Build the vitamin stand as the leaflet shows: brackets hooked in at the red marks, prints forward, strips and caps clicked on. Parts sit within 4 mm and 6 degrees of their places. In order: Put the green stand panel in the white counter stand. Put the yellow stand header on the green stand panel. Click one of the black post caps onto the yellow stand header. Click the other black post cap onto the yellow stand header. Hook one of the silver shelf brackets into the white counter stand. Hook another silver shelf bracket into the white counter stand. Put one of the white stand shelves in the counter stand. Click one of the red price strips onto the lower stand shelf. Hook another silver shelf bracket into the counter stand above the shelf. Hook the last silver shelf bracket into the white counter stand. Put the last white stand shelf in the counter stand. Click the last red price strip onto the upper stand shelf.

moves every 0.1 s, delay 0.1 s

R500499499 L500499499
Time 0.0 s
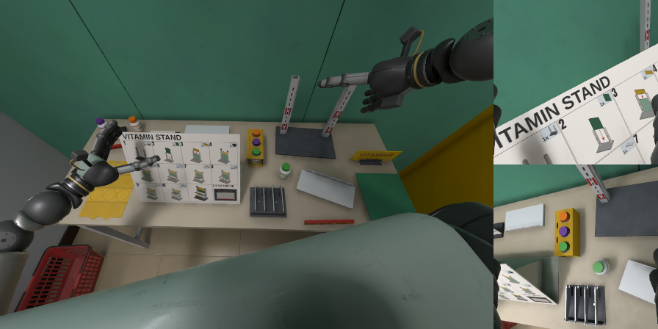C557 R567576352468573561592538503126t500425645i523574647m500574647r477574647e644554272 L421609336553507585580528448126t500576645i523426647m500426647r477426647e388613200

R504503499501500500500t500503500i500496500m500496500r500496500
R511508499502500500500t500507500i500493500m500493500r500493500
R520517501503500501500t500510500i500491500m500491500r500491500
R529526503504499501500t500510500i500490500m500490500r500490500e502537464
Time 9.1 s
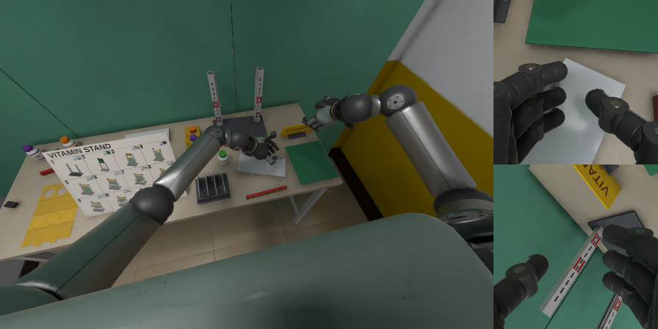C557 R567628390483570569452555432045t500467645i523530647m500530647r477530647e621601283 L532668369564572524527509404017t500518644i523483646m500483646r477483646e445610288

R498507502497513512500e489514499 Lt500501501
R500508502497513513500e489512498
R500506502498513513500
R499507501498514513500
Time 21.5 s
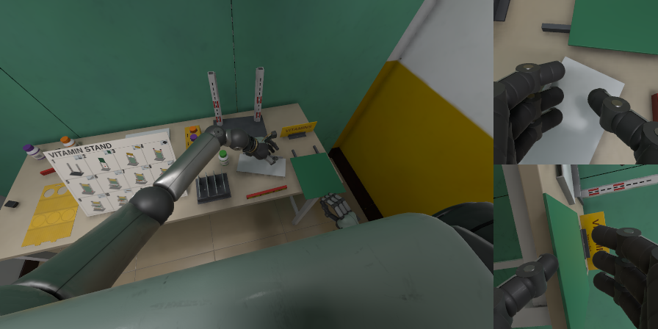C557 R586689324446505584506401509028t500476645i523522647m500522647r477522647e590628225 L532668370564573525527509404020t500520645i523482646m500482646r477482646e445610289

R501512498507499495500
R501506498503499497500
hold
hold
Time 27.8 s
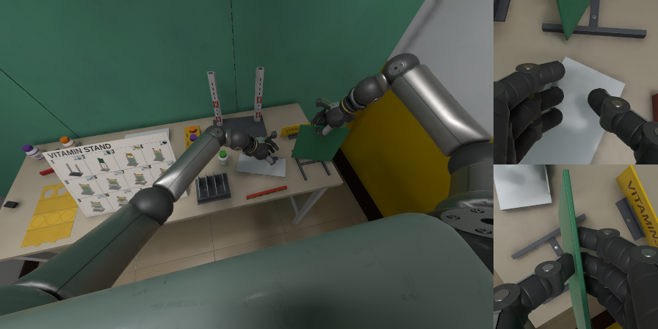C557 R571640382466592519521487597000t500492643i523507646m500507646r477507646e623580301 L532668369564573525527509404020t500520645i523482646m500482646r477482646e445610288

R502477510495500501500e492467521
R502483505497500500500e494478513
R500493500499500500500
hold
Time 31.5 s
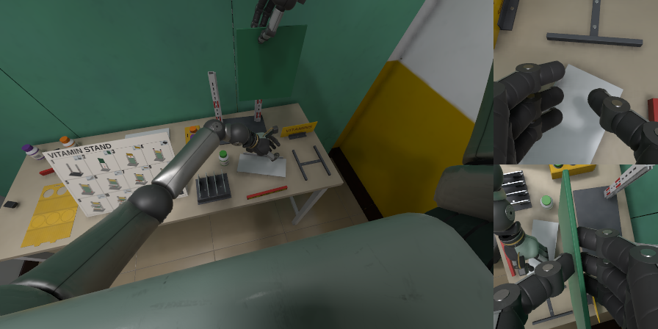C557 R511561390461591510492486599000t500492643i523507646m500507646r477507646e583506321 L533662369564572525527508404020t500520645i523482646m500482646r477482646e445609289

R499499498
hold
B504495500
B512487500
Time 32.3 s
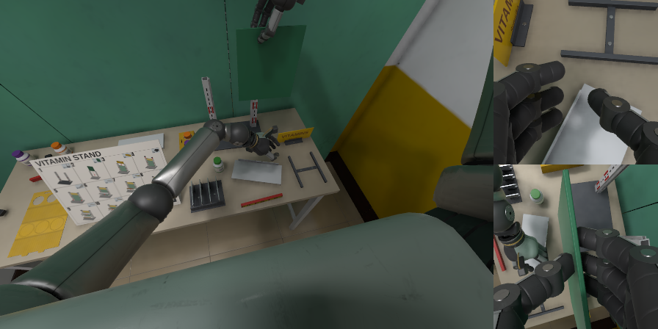C557 R511561392461591510492486599000t500492643i523507646m500507646r477507646e583506322 L533662370564572525527508404020t500520645i523482646m500482646r477482646e446608290

B543454500
B543454500
B541456499
B538459499
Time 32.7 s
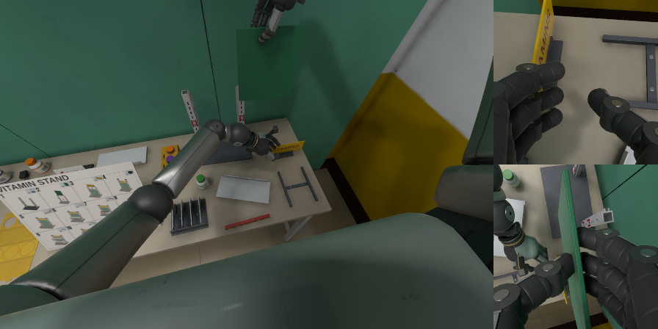C557 R510561391460591510492486599000t500492643i523507646m500507646r477507646e583506320 L533662369564573524527508404020t500520645i523482646m500482646r477482646e445609288

R498498496500500500500 B533465500
Rt500530481i500479488m500478488r500478488 B527472500
B520479500
B511488500
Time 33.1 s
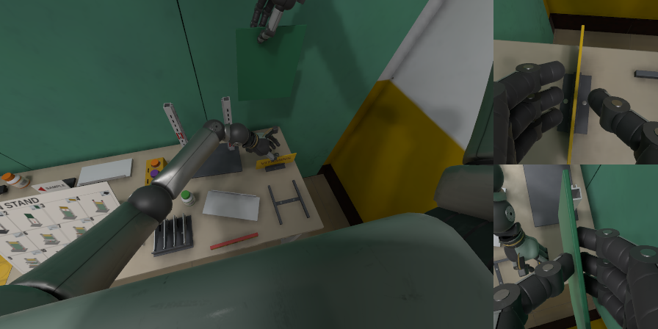C557 R510561390460591510492486599000t500492643i523507646m500507646r477507646e581506318 L532662369564573524527508404020t500520645i523482646m500482646r477482646e443609286

hold
hold
hold
hold
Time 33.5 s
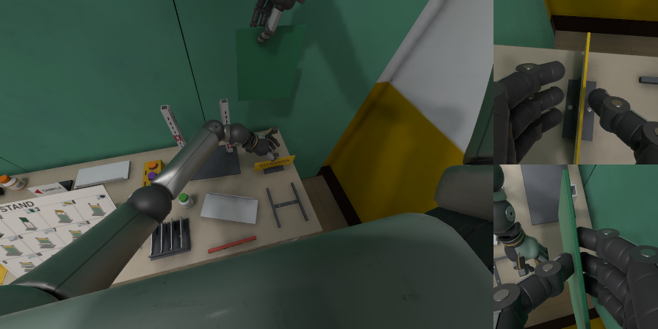C557 R510560390460591510492485599000t500492643i523507646m500507646r477507646e583506321 L533662369564572525527509404020t500520645i523482646m500482646r477482646e444609288

hold
hold
hold
hold
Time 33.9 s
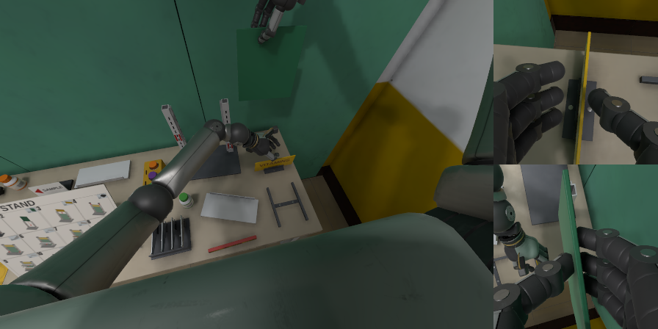C557 R511561391460591510492486599000t500492643i523507646m500507646r477507646e583506320 L533662370564573524527508404020t500520645i523482646m500482646r477482646e445609288

hold
hold
L500504498
L502510498
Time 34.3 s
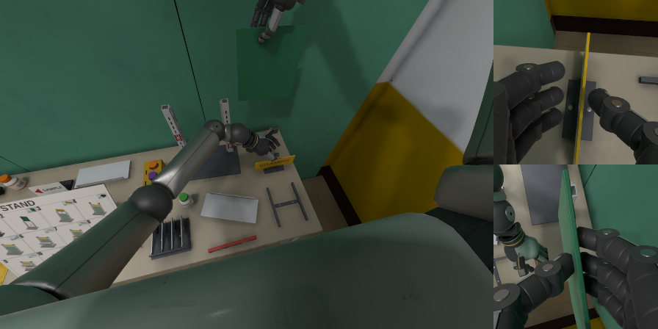C557 R510560390460591510492486599000t500492643i523507646m500507646r477507646e583506321 L533662370564572525527509404020t500520645i523482646m500482646r477482646e445609289

L502512497
L502511496501500500500
L501506497
hold
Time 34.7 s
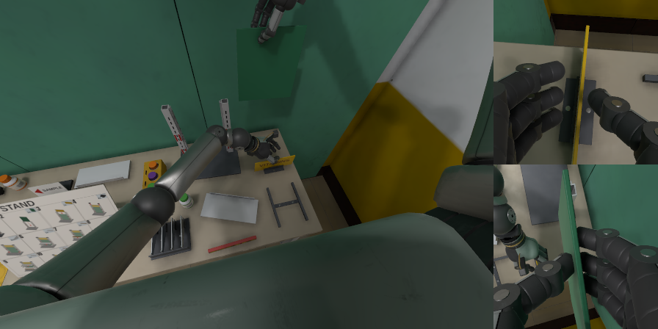C557 R511561391460591510492486599000t500492643i523507646m500507646r477507646e583506320 L534668369564572525527509404020t500520645i523482646m500482646r477482646e446610287

hold
hold
L500503499500501500500
L501508499
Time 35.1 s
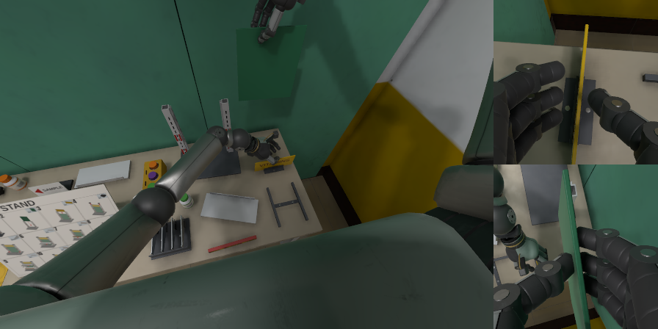C557 R511561391460591510492486599000t500492643i523507646m500507646r477507646e583506321 L534668369564572525527509404020t500520645i523482646m500482646r477482646e446610288

L502514499500501501500
L502520498
L500522498
L499521498
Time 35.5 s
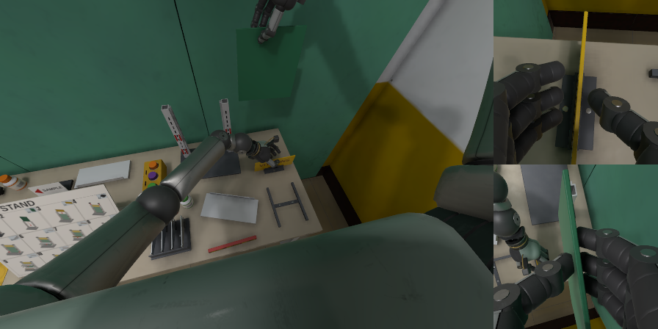C557 R511561391460591510492486599000t500492643i523507646m500507646r477507646e583506321 L535676369564573524525509404020t500520645i523482646m500482646r477482646e449609288

L499516498500500500500
R499499498t500529481r500478487 L499510498
L499504498
hold
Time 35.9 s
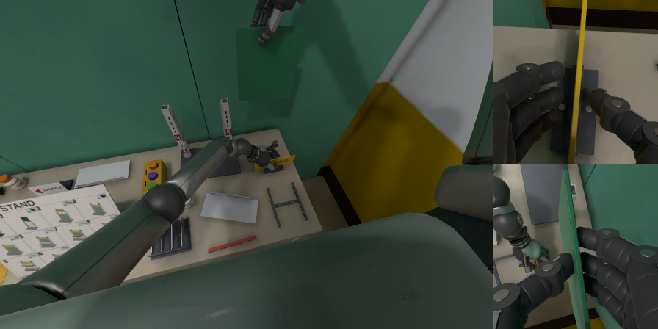C557 R510561391460591510492486599000t500492643i523507646m500507646r477507646e583506321 L535682369564573524525509404020t500520645i523482646m500482646r477482646e453608289

L499499498
hold
Lt500498500i500501500m500501500r500501500
Lt500495500i500505500m500505500r500505500
Lt500495500
Lt500495500i500505500m500505500r500505500
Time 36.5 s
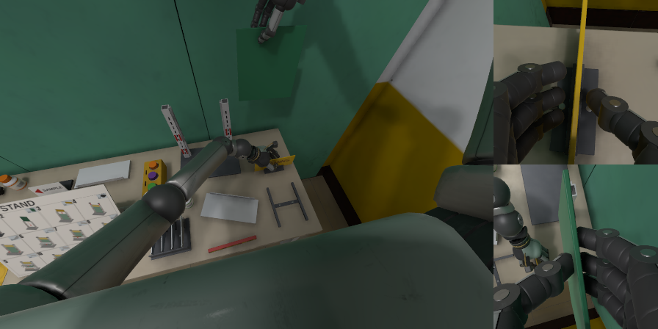C557 R511561391460591510492486599000t500492643i523507646m500507646r477507646e583506321 L535683369564573524525509404015t500517645i523484646m500484646r477484646e453608289

Lt500495500i500505500m500505500r500505500
Lt500495500i500505500m500505500r500505500
Lt500495500i500505500m500505500r500505500
Lt500495500i500505500m500505500r500505500
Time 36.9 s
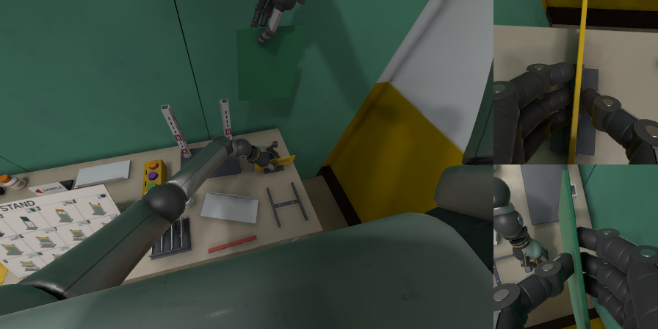C557 R511561391460591510492486599000t500492643i523507646m500507646r477507646e583506321 L535683369564573524525509404004t500512645i523490647m500490647r477490647e453608289

Rt500529482m500478487 L499497498t500499500i500505500m500505500r500505500
L499493498t500492496i500503498m500503498r500503498
L499487498t500478487i500510494m500510494r500510494
L499480498t500466477i500516491m500517491r500517491
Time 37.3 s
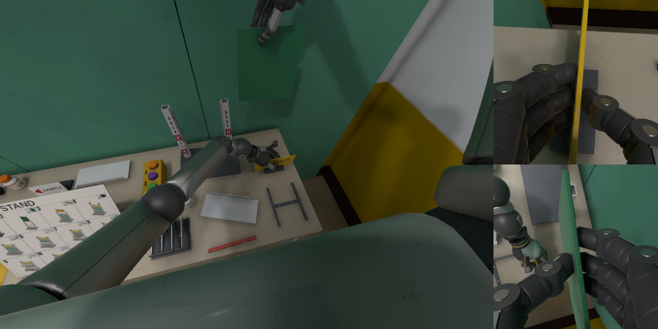C557 R511561391460591510492486599000t500492643i523507646m500507646r477507646e583506321 L535681369564573524525509404000t500510645i523493647m500493647r477493647e452608289

L499477498t500465474i500519490m500519490r500519490
L499479498t500466475
L499484498t500467476
L500491499
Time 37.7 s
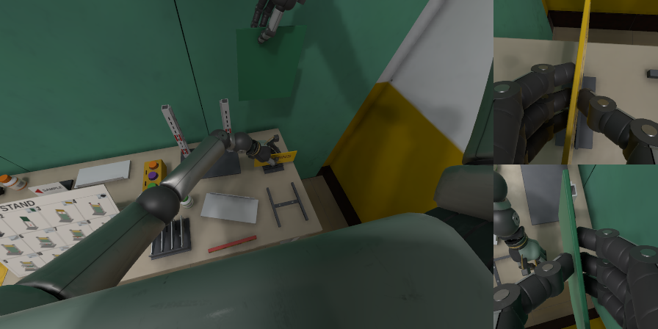C557 R511561391460591510492486599000t500492643i523507646m500507646r477507646e583506321 L535672369564573524525509404000t500508644i523493646m500493646r477493646e449609288

L500496499
hold
hold
R499490498 L493491498503501499500
R499482497 L485483497506503499500
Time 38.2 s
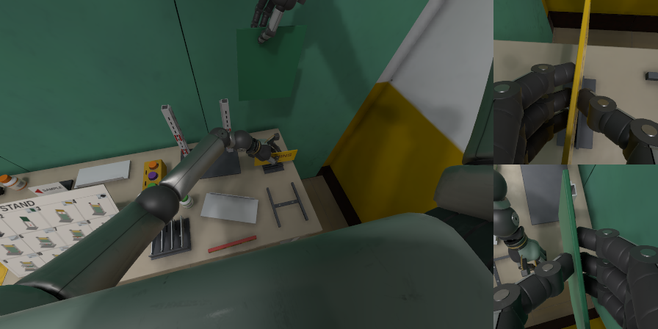C557 R511560391460591510492486599000t500492643i523507646m500507646r477507646e582505320 L535671369564573524525510404000t500508644i523493646m500493646r477493646e447610288

R498478497 L474474497509504499500e468506494
R497480497e486488496 L466465498512505498500
R497487497 L462462497514507497500
R499495498 L463461497514507497500
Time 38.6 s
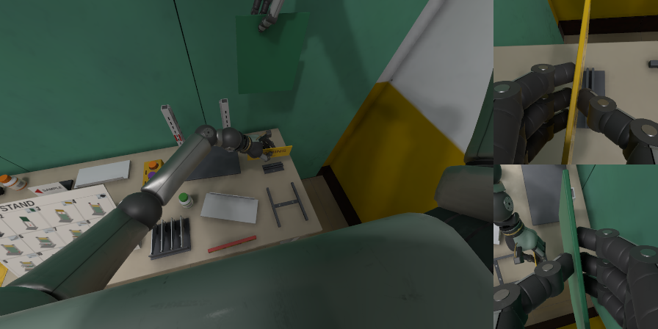C557 R510553391460591510492486599000t500492643i523507646m500507646r477507646e579502319 L525661369567568529520521404000t500508644i523493646m500493646r477493646e435612285

L465462498513506497500
L465462499514506497500
L464462498514507496500
L463462498513507495500
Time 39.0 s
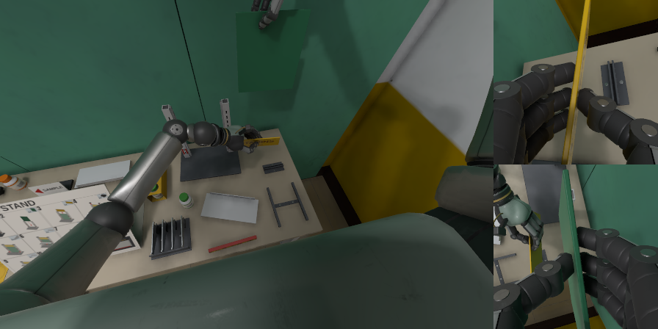C557 R511552391460591510492486599000t500492643i523507646m500507646r477507646e579501319 L509644369573558536512541410000t500508644i523493646m500493646r477493646e419613279

L462461498513507495500
L463461498514506495500
L464462498513506495500
L463462498513507495500
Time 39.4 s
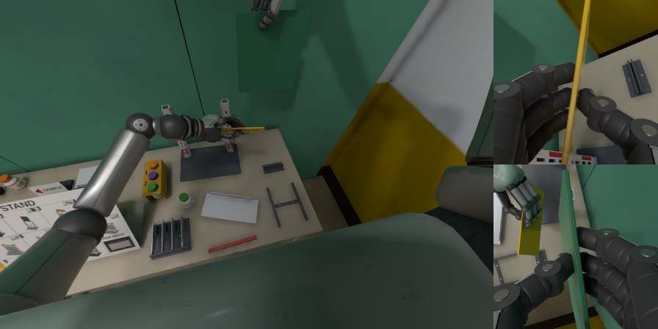C557 R511552391460591510492486599000t500492643i523507646m500507646r477507646e579501319 L494627369580545540508558419000t500508644i523493646m500493646r477493646e407611274

L463461499513507494500
L464462498513506494500
Rt500528483i500478487 L464462498513506494500
L465462498513507493500
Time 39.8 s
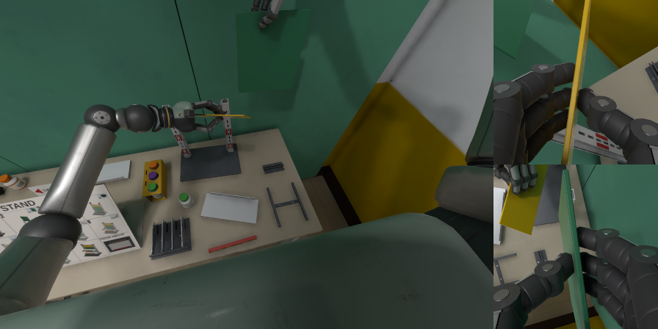C557 R511552391460591510492486599000t500492643i523507646m500507646r477507646e579501319 L477610368587530539506572431000t500508644i523493646m500493646r477493646e396607270

L464461499512507493500
L466464499511506493500
L474472499509504494500
L482481499506503496500t500468478m500520490r500520490
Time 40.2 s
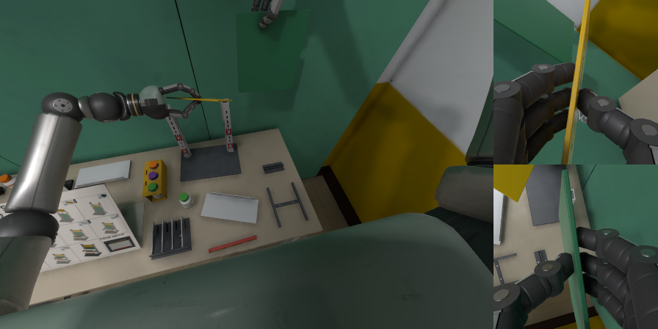C557 R511552391460591510492486599000t500492643i523506646m500506646r477507646e580501319 L462594368593514534508583445000t500508644i523493646m500493646r477493646e390600270

L493490498503502498500
L499496498
hold
hold
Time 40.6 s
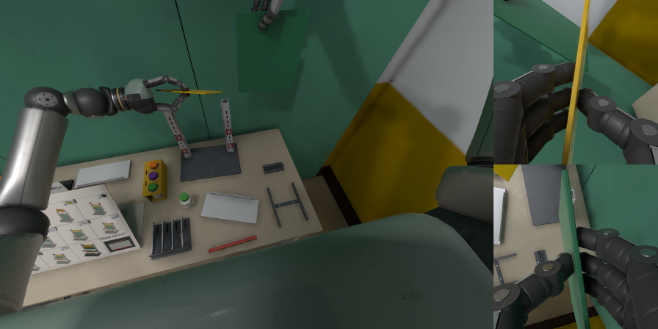C557 R511552391460591510492486599000t500492643i523506646m500506646r477507646e580501319 L457588368594509532509586450000t500508644i523493646m500493646r477493646e388597271

hold
hold
R501499498
R503500498 L502500499
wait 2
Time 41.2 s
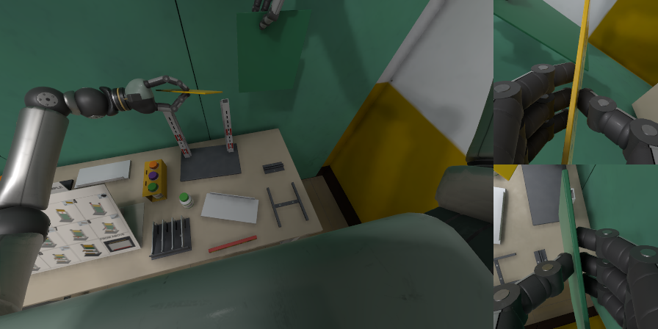C557 R511552391460591510492486599000t500492643i523506646m500506646r477507646e580501319 L457589368594509532509586449000t500508644i523493646m500493646r477493646e388597271

L501499498
hold
B501502500
B502509500
B505521500
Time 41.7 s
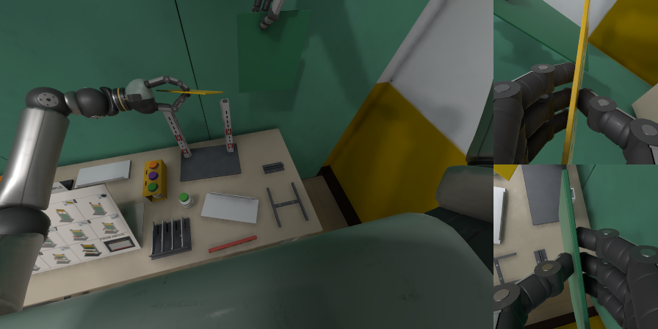C557 R511552391460591510492486599000t500492643i523506646m500506646r477507646e580501319 L457589368594509532509586449000t500508644i523493646m500493646r477493646e388598271

B507533500
B510544500
B512551500
B513557500
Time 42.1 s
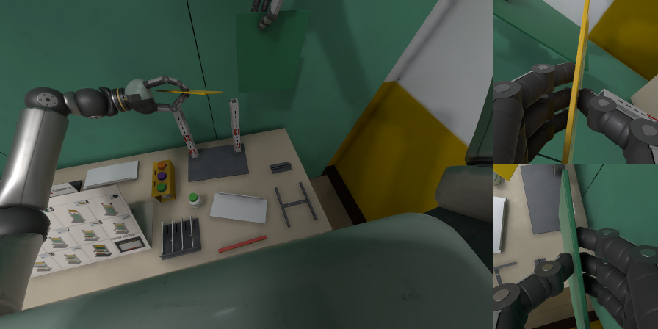C557 R510553391460591510492486599000t500492643i523506646m500506646r477507646e577501319 L456589368594509533509586449000t500508644i523493646m500493646r477493646e386597271

R500499498 B513559500
B513558500
B513555500
B512550500
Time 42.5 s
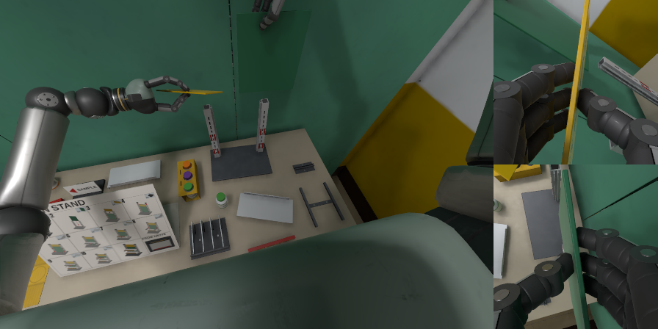C557 R511552391461591510492486599000t500492643i523506646m500506646r477507646e581501319 L458589368594509532509586449000t500508644i523493646m500493646r477493646e389598271

B510544500
B507534500
B505522500
B502510500
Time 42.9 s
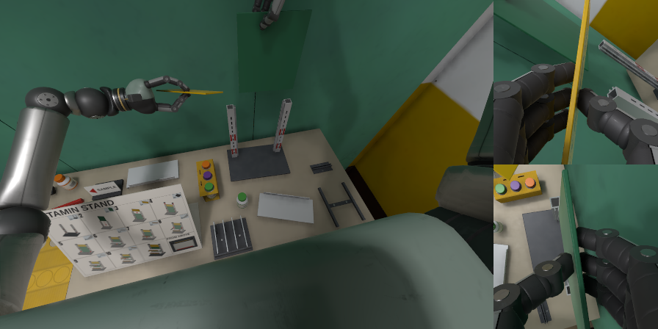C557 R512552391461591510492486599000t500492643i523506646m500506646r477507646e582501318 L458589368594509532510586449000t500508644i523493646m500493646r477493646e390598271

hold
hold
hold
hold
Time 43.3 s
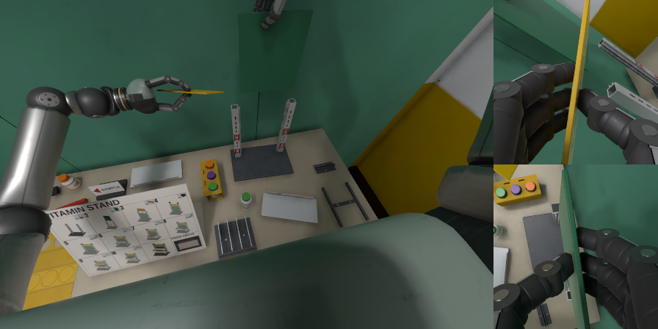C557 R512552391460591510492486599000t500492643i523506646m500506646r477507646e581501318 L458589368594509532509586450000t500508644i523493646m500493646r477493646e388598271

hold
hold
hold
hold
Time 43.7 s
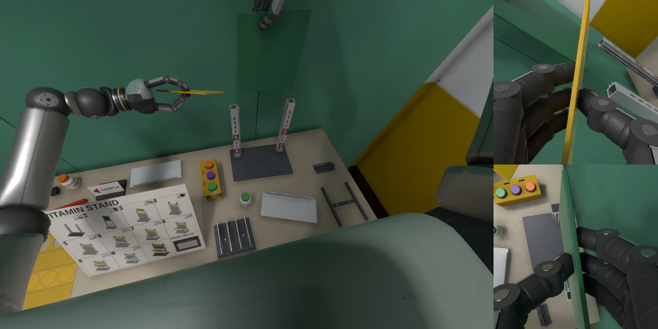C557 R511552391460591510492486599000t500492643i523506646m500506646r477507646e580501319 L458589368594509532509586449000t500508644i523493646m500493646r477493646e389598271

hold
R503506498
R501514498
R501517499500501500500
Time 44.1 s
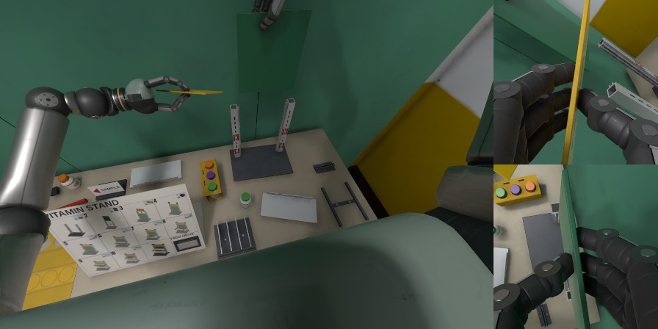C557 R511553391460591510492486599000t500492643i523506646m500506646r477507646e581502319 L457589368594509532509586450000t500508644i523493646m500493646r477493646e388598271

R501515499 Lt500468479i500520490m500520489r500520489
R501509499
R501501498501500501500
hold
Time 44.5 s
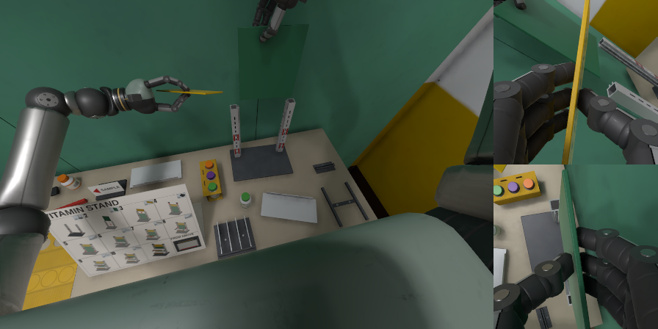C557 R512560391460591510492486599000t500492643i523506646m500506646r477507646e584505320 L458589368594509532509586449000t500508644i523493646m500493646r477493646e388598271

hold
hold
hold
Rt500528484m500477486r500477486
